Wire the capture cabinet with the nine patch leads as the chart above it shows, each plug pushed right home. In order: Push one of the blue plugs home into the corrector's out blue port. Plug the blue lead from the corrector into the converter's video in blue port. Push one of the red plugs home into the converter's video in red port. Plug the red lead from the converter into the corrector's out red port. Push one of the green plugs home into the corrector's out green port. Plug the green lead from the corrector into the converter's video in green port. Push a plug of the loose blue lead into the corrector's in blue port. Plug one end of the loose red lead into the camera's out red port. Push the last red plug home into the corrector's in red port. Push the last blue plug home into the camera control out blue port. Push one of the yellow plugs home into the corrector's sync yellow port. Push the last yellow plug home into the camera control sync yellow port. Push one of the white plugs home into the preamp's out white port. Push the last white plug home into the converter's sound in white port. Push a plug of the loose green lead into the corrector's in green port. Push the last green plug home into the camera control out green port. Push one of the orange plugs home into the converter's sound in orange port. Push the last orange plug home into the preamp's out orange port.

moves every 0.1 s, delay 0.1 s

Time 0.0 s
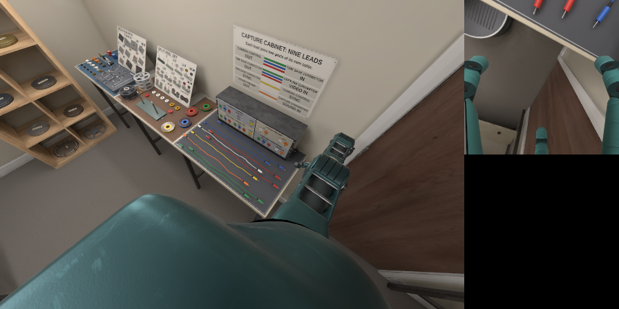C557 R590683331500600500569500573148t500416653i573542653m427542653e561600299

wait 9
R500500501501499500500
R503499507503493499500t500506500i495497500m505497500
R505498513506487498500t500512500i490494500m510494500
R506496519509480497500i490494500m510494500
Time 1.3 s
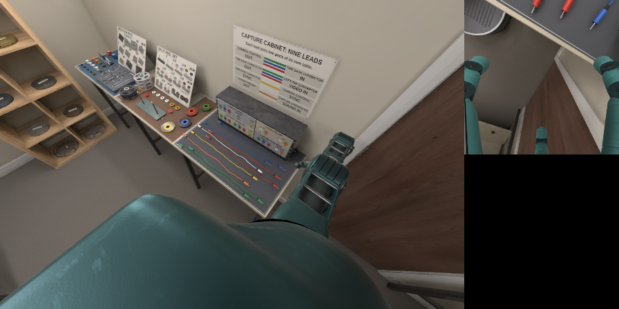C557 R592683335501600507558494581135t500424653i566538653m434538653e560600299

R506496521510475495500t500509500i491495500m509495500
R505494521509472494500t500506500i491495500m509495500
R503493519508471494500t500505500i491495500m509495500
R501492516507471494500t500505500i491495500m509495500
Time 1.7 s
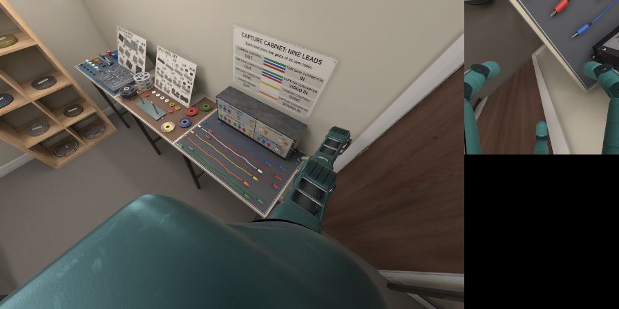C557 R594680343503598520524480595116t500432653i556533653m444533653e555609298

R499491512506470494500t500507500i491495500m509495500
R497490508504469493500t500508500i490495500m510495500
R494489503502469492500t500508500i490494500m510494500
R492488498500470492500t500508500i490494500m510494500
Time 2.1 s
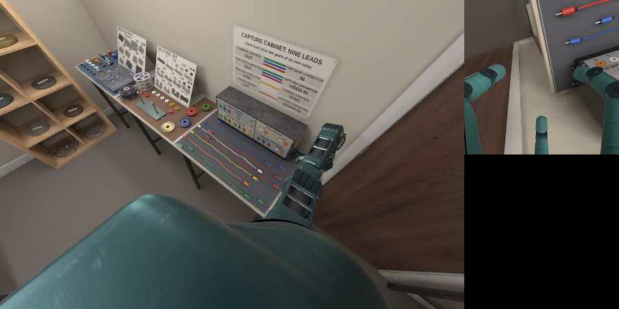C557 R592675347502596527471475592091t500441653i544526653m456526653e548618295

R492487493497470491500t500508500i490494496m510494496
R491485487495470491500t500508500i490494491m510494491
R490484482493471491500t500508500i490494487m510494487
R489483477490473491500t500511496i490494487m510494487
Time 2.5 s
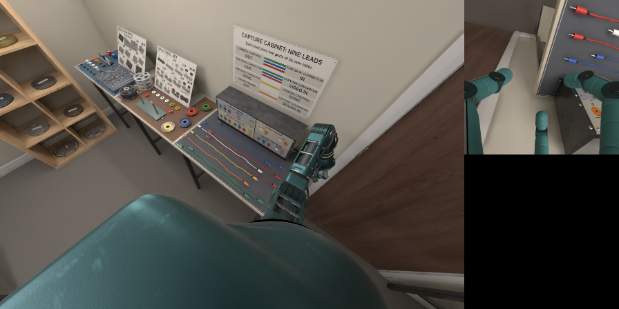C557 R589670341504598522436486575067t500450653i533519645m467519645e540628289

R490483472488474490500t500512491i491495491m509495491
R490482469487477491500t500512488i491495496m509495496
R490482467486479492500t500512487i492495499m508495499
R491482466485482492500t500511492i495497500m505497500
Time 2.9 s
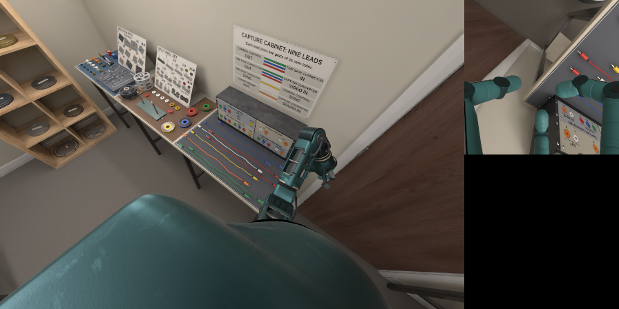C557 R584661326514599504411511545038t500467639i521512637m479512637e532636282

R491482465485484492500t500508496i496498500m504498500
R492482465485486494500t500506499
R492483465485488495500t500505499
R492483466486491495500t500505500
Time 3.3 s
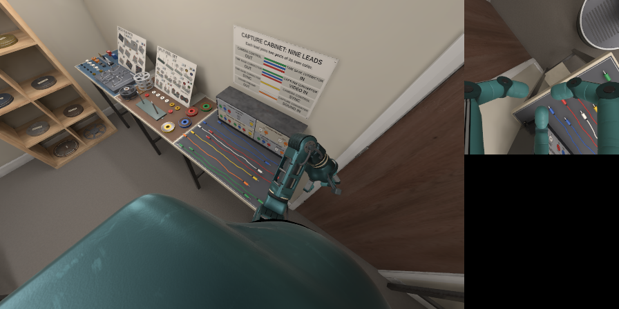C557 R581653310525596486407527523028t500475637i519511637m481511637e526640275

R493484468487492495500t500504499i498499499m502499499
R494487474489494496500t500504498i496497497m504497497
R496491481492496498500t500500499i499500499m501500499
R498495490496498499500t500500501i501501501m499501501
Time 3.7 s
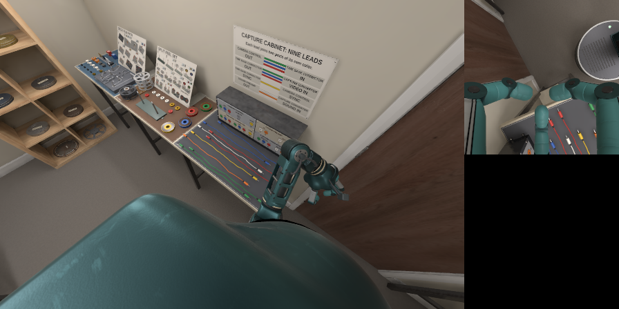C557 R579647300531592476407534511023t500479635i516509635m484509635e523643271

hold
R500501500499500500500
hold
hold
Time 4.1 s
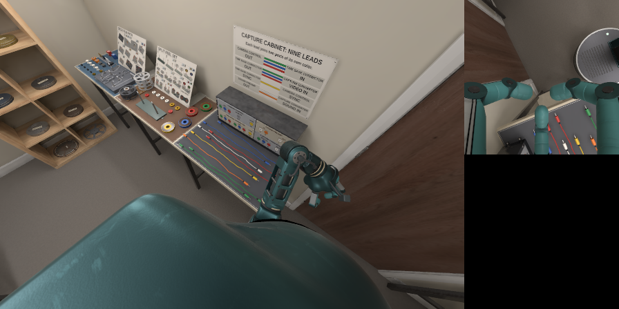C557 R578647299531592475407535510026t500478637i518510637m482510637e522643270

B500500503
B501500509
B501500516
R500500501 B501500523
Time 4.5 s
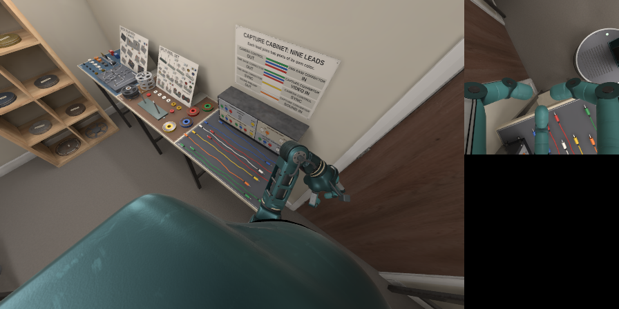C557 R578648299531592475407535510026t500478637i518510637m482510637e522643270

B502500529
R499499501 B502500535
B502500540
B503500545
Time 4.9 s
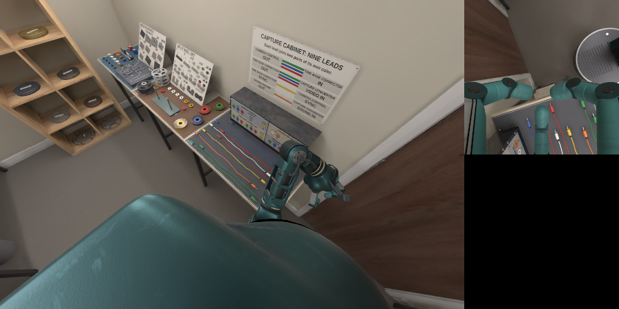C557 R578647299531592475407535510026t500478637i518510637m482510637e522643270

B504500551
B503500556
R500501501 B503500561
B504500565
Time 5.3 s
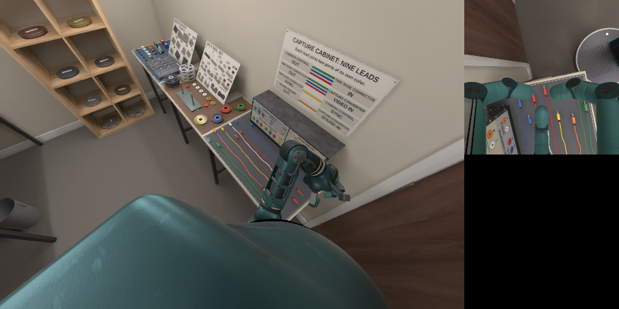C557 R578647300531592475407535510026t500478637i518510637m482510637e522643270

B505500569
B505500573
R500500500 B505500576
B505500578
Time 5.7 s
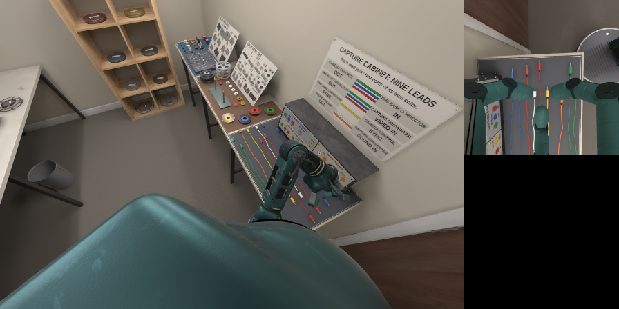C557 R578647300531592475407535510026t500478637i518510637m482510637e522643270

B505500581
B505500584
B505501585
B505501585
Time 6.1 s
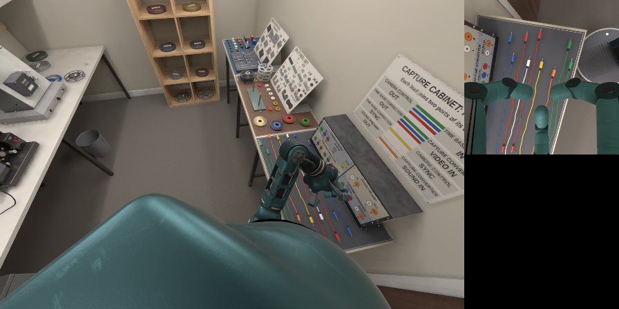C557 R578647300531592475407535510026t500478637i518510637m482510637e523643269

B505501586
B505501585
B506501584
B506501583
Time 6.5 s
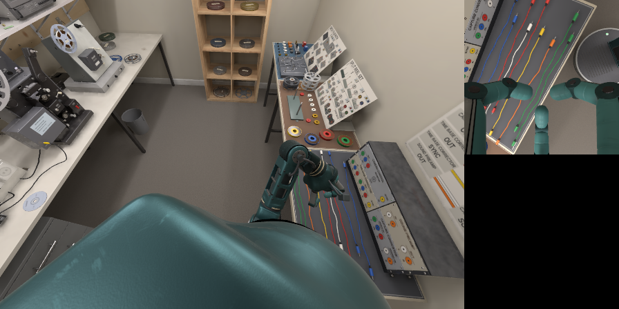C557 R578647300531592475407535510026t500478637i518510637m482510637e523643269

B505500582
B504501579
B505501577
B505500574
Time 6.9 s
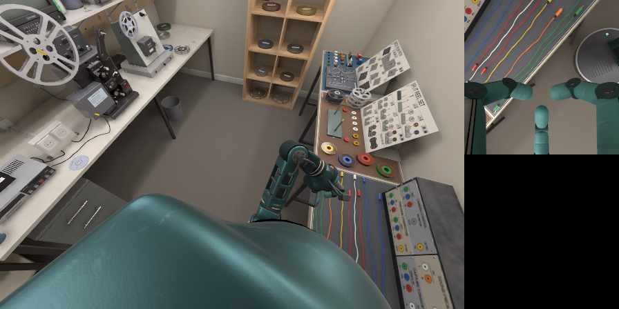C557 R578647300531592475407535510026t500478637i518510637m482510637e522643270

B504500569
B504500566
B504500562
B503500558
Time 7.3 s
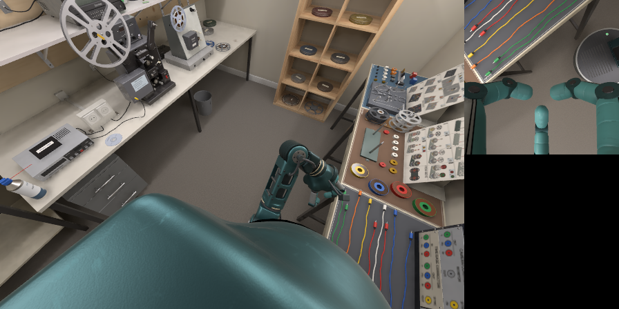C557 R578647300531592475407535510026t500478637i518510637m482510637e522643270

B503500552
B503500547
B503500541
B502500536
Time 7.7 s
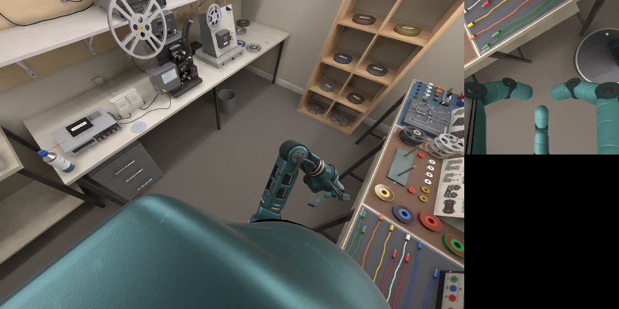C557 R578647300531592475407535510026t500478637i518510637m482510637e523643270

B502500530
B501500524
R500500499 B501500517
R501500499 B501500510
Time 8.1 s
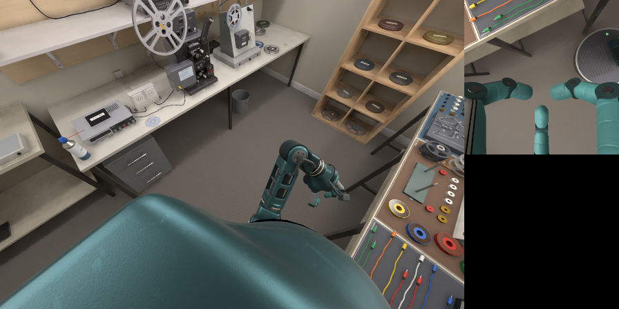C557 R578647299531592475407535510026t500478637i518510637m482510637e522643270

R501500499 B501500505
B505500501
B515500500
B527500499
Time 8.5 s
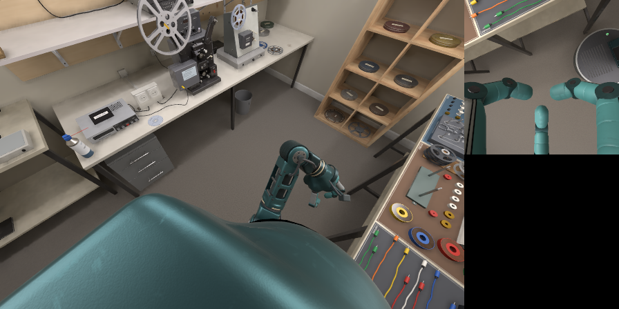C557 R579647300532592475407535511026t500478637i518510637m482510637e522643271

B538500500
B547500500
B555500500
B561500500
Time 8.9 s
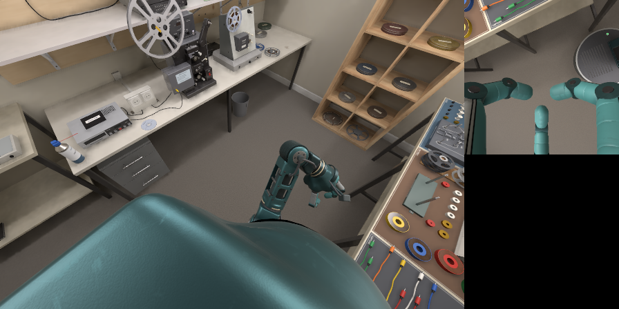C557 R578647299531592475407535510026t500478637i518510637m482510637e520643268

B565500501
B566500501
B565500501
B562500501
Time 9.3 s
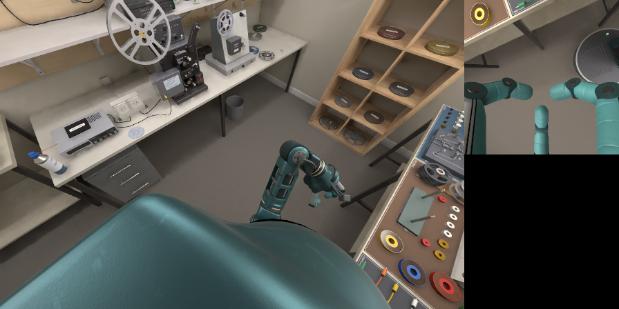C557 R578648299531592475407534510026t500478637i518510637m482510637e519643267

B557500501
B550500501
B541500500
B532500500
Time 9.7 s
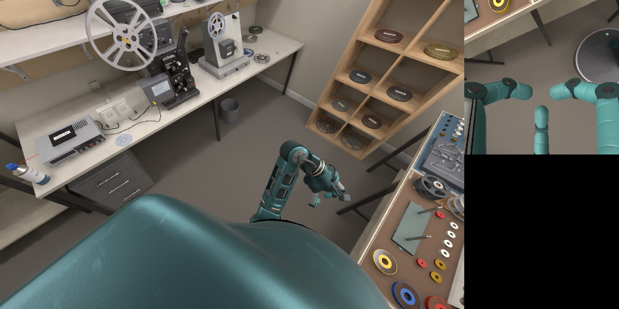C557 R578648299531592475407534510026t500478637i518510637m482510637e520643268

B520500500
B509500500
B502500497
B500500491
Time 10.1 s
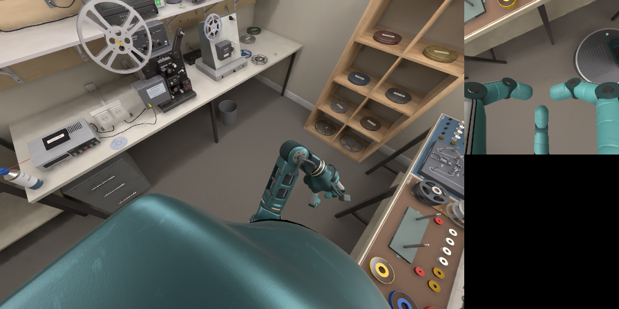C557 R578648299531592475407534510026t500478637i518510637m482510637e522643270

B500500484
B502500477
R502501501 B503500470
B504500463
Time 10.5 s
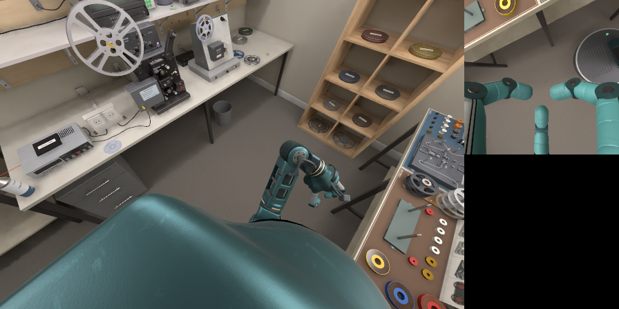C557 R578647299531592475407535510026t500478637i518510637m482510637e522643270

R501500500 B504500457
B504500452
B504500447
R500500499 B505500442
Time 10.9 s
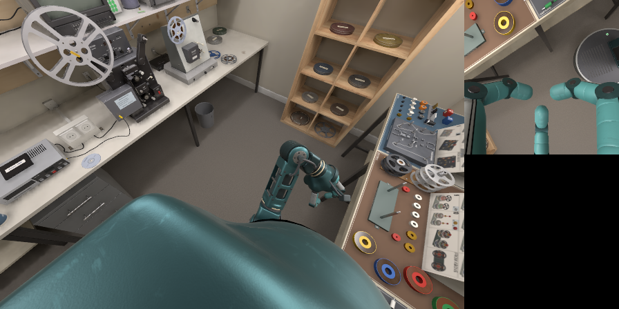C557 R579647299531592475407535510026t500478637i518510637m482510637e522643270

B506500436
R501500500 B506500432
R501500500 B507500428
B507500424
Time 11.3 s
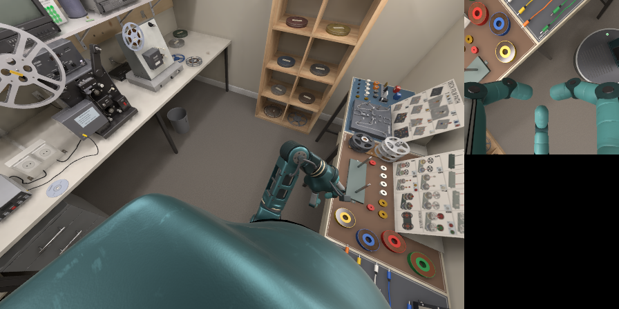C557 R579647299531592475407535510026t500478637i518510637m482510637e522643270

B507500421
B507500419
B508500417
B508500415
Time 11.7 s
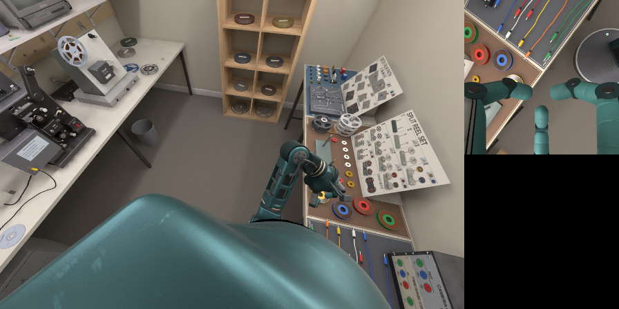C557 R579647299531592475407535510026t500478637i518510637m482510637e521643271

R501500500 B507500414
B507500414
B508500415
B508500415
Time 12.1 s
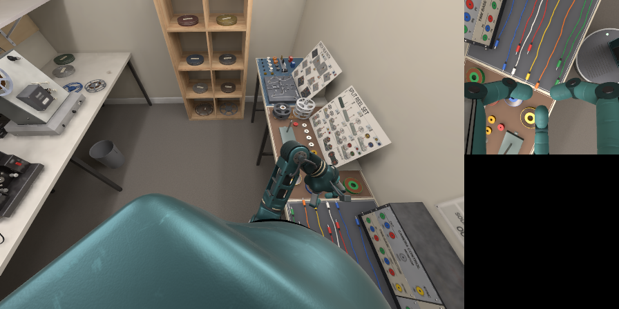C557 R579647299531592475407535510026t500478637i518510637m482510637e521643271

B508500416
B507500419
B507500422
B507500426
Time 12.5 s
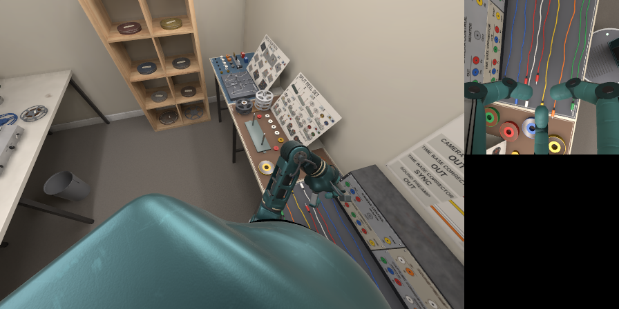C557 R579647299531592475407534510026t500478637i518510637m482510637e521643270

B507500429
B506500433
B506500437
R499500500 B506500443
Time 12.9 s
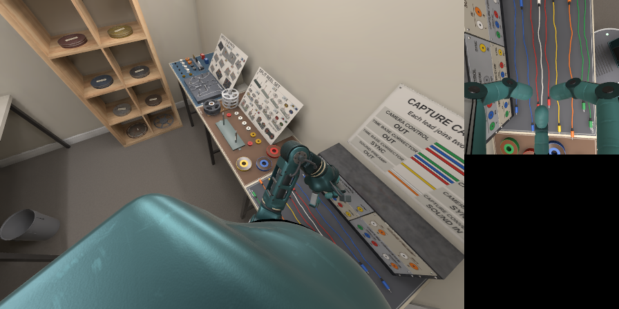C557 R579647299531592475407534510026t500478637i518510637m482510637e522643270

B505500449
B504500454
B504500460
B503500468
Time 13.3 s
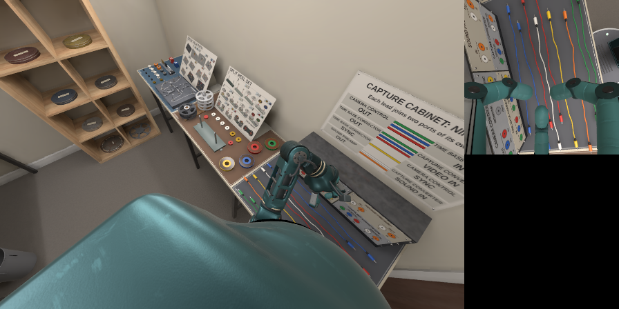C557 R579647299531592475407534510026t500478637i518510637m482510637e522643270

B502500475
R499500501 B502500481
B502500488
B501500494
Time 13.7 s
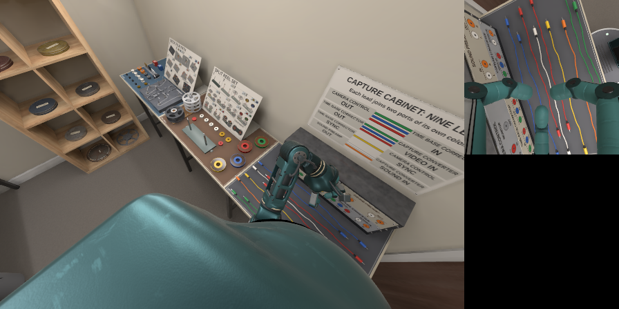C557 R578647299531592475407535510026t500478637i518510637m482510637e522643270

hold
hold
B500500500
R500503500e500503500
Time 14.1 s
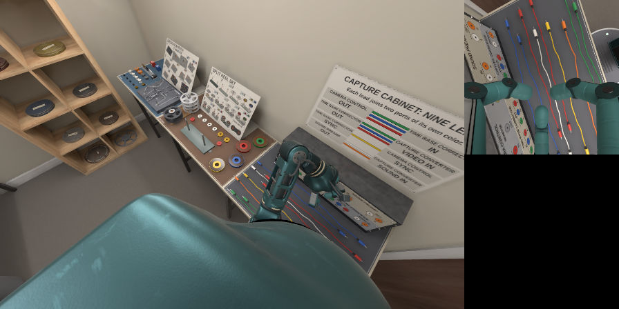C557 R579647299531592475407535510026t500478637i518510637m482510637e522643270

R500510500e500510500
R500518500e500517500
R500523500e499521499
R500526500e499522497
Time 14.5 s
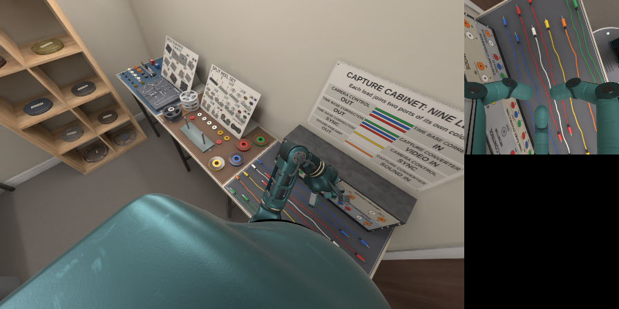C557 R578648299531592475407535510026t500478637i518510637m482510637e522644270

R500523500e499521499
R500520500e500521500
R500519500e500521501
R500520500e500521500
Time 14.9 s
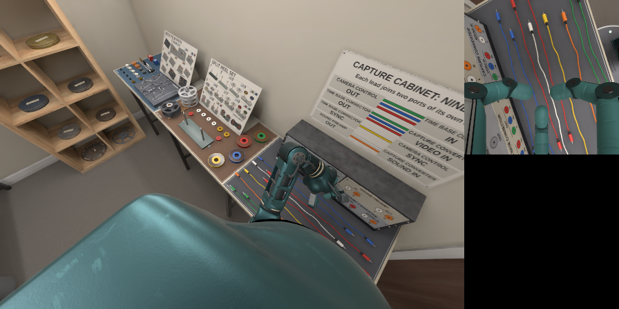C557 R578649299531592475407535510026t500478637i518510637m482510637e522643269

R500520500e500520500
R500518500e501520501
R500513500e502518504
hold
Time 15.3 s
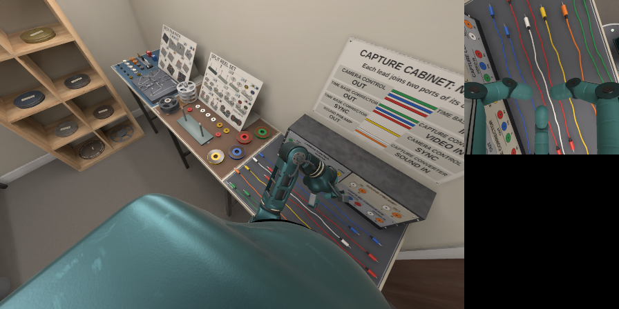C557 R578647299531592475407535510026t500478637i518510637m482510637e522643270

hold
hold
hold
hold
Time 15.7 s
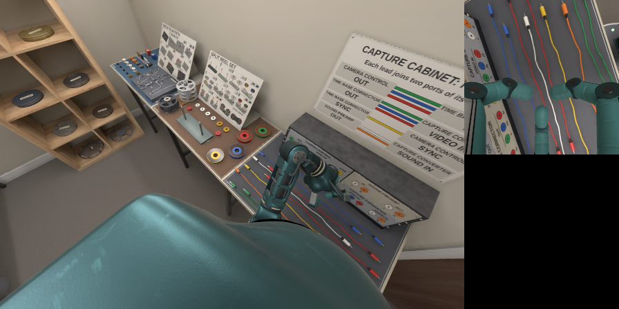C557 R578647299531592475407535510026t500478637i518510637m482510637e522643270

R494499510501493504500
R486498522502486508500
R477501535503484509500
R471507544503485508500
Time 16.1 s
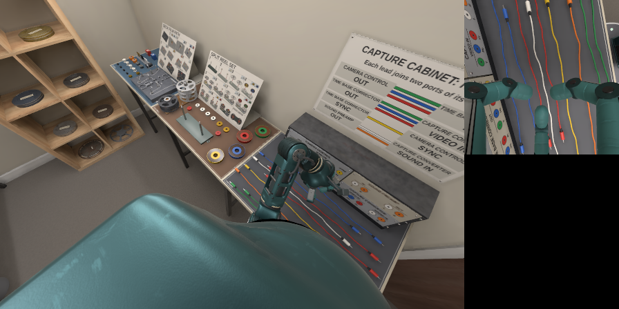C557 R573647308526595482404526496026t500478637i518510637m482510637e522642274

R468511549502486507500
R469513550502488506500
R470515549502489506500
R470516548503489506500
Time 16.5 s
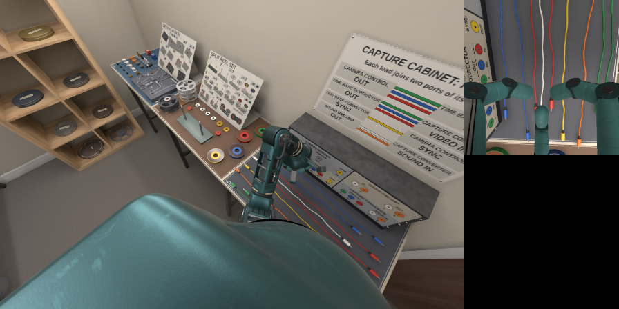C557 R557654332519598489404516476026t500478637i518510637m482510637e518639281

R471516548503490506500
R472517549503490506500
R473519549503489506500
R474521550503488507500
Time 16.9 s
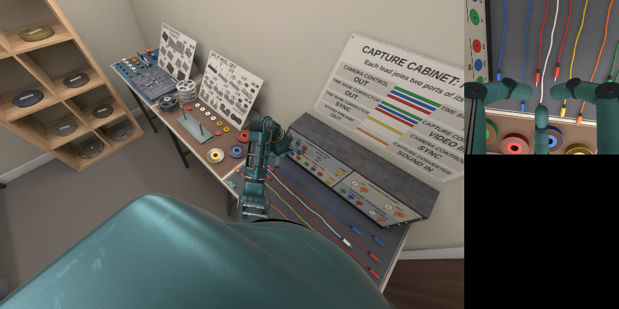C557 R545662354512599494408509461026t500478637i518510637m482510637e515634289

R479523547503488507500
R484524543503487507500
R493523534503487507500
R500520524503489506500
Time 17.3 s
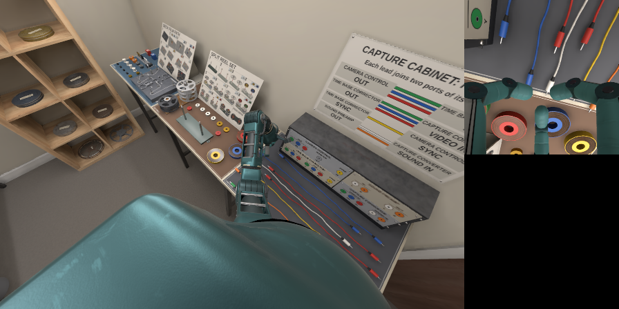C557 R539671369503600498416502447026t500478637i518510637m482510637e515628297

R503512512503494504500
hold
R501501500501499500500
hold
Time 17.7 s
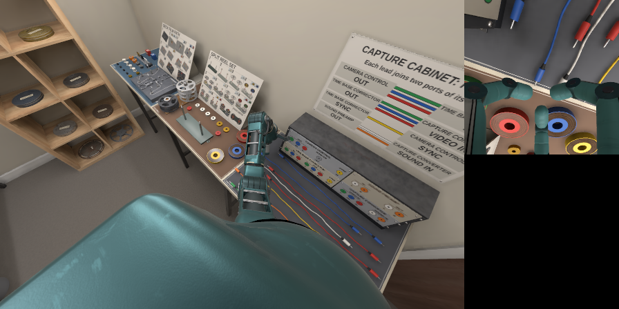C557 R539674373500600500419500441026t500478637i518510637m482510637e516628298

R500500500500500500500
R501502499t500498500i502501500m498501500
R504511496i503502500m497502500
R506522492500499500500
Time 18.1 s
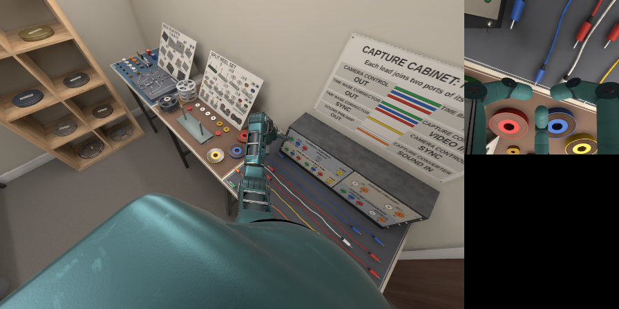C557 R540677371500600500419500441030t500477637i520512637m480512637e516629297

R507526491
R507527491
R505522495
R502518498
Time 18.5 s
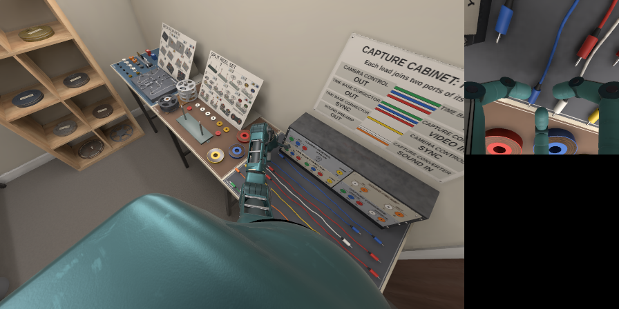C557 R542687369500600500419500441032t500476637i521512637m479512637e517631293

R500513500
R499509500
R499504500
R500501500
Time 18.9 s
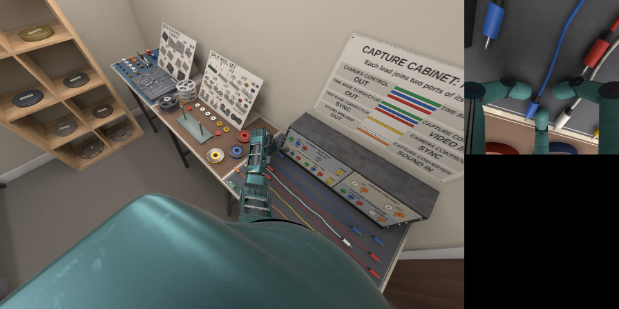C557 R542691369500600500419500441032t500477637i521512637m479512637e517632293

Rt500504500i497498500m503499500
Rt500506500i495497500m504497500
hold
Rt500504500i495497500m504497500
Rt500503500i496497500m504497500
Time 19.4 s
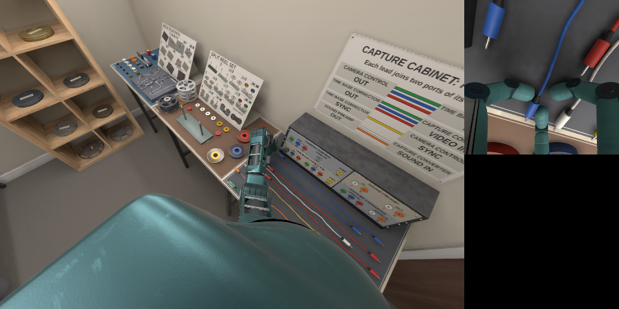C557 R542691369500600500419500441021t500482636i516510637m483510637e517632293

Rt500503500i496497500m504497500
Rt500503500i496497500m504497500
Rt500501500i496497500m505497500
Rt500499500i496497500m500500499
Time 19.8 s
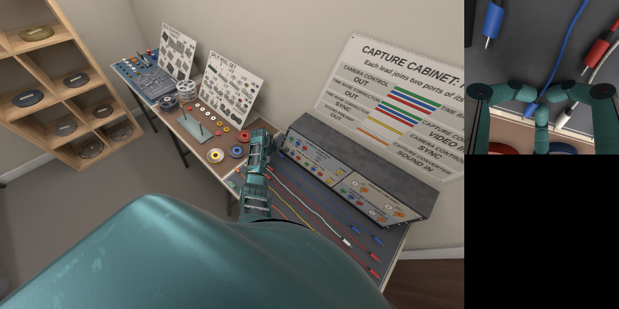C557 R542691369500600500419500441013t500485637i512507637m487508637e517632293

Ri495497500m499500500
Ri495497500
Rt500499500
Ri495497500
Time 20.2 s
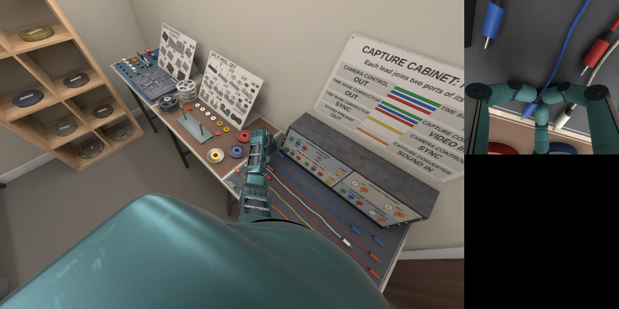C557 R542691369500600500419500441010t500483637i507504637m486508637e517632293

Ri495497500
hold
Rt500501500i499500500m501500500
Rt500504499i497498497m504498498
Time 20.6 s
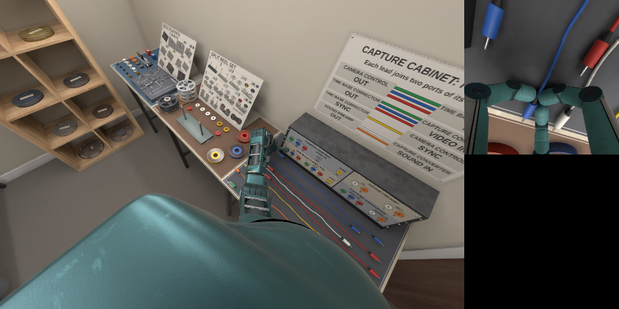C557 R542691369500600500419500441008t500483637i504502637m486508637e517632293

Rt500506497i494497495m507496496
Rt500507496i492496493m508495494
Rt500507496
R500501500t500505498i495497496m503498498
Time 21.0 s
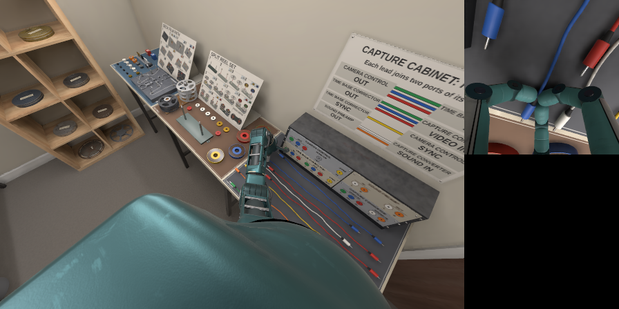C557 R542691369500600500419500441004t500485636i503502636m490506634e517632293

hold
hold
R500496500t500506497i493496495m504498498
R500491500t500505497i494497495
